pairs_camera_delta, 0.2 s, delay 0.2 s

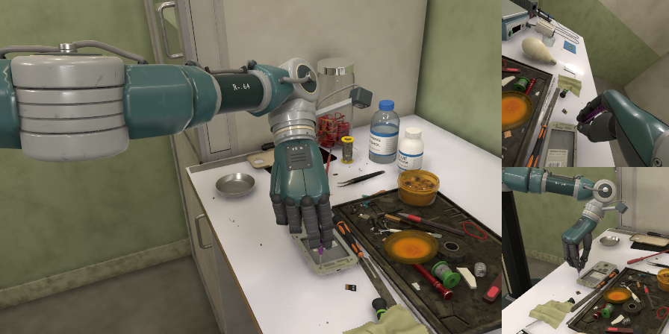R 96 100 599, 17 91 37, -6 38 -92, 0, tips 17 40 124, 25 54 126, 6 51 124, -10 41 61, -21 40 56. Camera 447, -8 -87 -49

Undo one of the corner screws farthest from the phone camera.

position x=+0 y=+4 z=+2 thumb thumb_x=+0 thumb_y=+3 thumb_z=-1 index index_x=-2 index_y=-5 index_z=-2 middle middle_x=-1 middle_y=+1 middle_z=+0 ring ring_x=+0 ring_y=+0 ring_z=+0 little little_x=+0 little_y=+0 little_z=+0
